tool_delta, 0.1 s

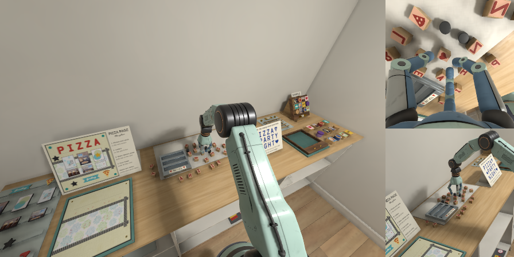R 77 674 611, -1 100 0, 52 0 -85, 31, tips 0 -43 147, 12 7 147, -12 7 147. Base. Camera 736, 0 62 79, 100 0 0

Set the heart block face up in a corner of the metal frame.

R499502508500500501499t500500500i500500499m500500499
